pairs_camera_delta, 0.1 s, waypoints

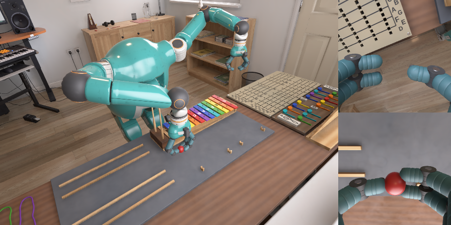R 44 147 766, 8 82 57, 79 -40 47, 14, tips 0 -18 128, 12 14 130, -12 14 130. L 392 -247 1170, 7 82 57, -99 14 -8, 28, tips 0 24 129, 12 -22 131, -12 -22 130. Base. Camera 662, -7 -82 -57

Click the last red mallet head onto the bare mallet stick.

R: position x=-38 y=-95 z=-12 rotation rx=+0.5 ry=-2.8 rz=-1.8 grip=-13 thumb thumb_x=+0 thumb_y=+12 thumb_z=-7 index index_x=+0 index_y=-11 index_z=-5 middle middle_x=+0 middle_y=-11 middle_z=-6 | L: position x=+0 y=+0 z=+0 grip=+1 thumb thumb_x=+0 thumb_y=-1 thumb_z=+1 index index_x=+0 index_y=+1 index_z=+0 middle middle_x=+0 middle_y=+0 middle_z=+1 | base forward=+0 left=-1 turn_left=+0.0
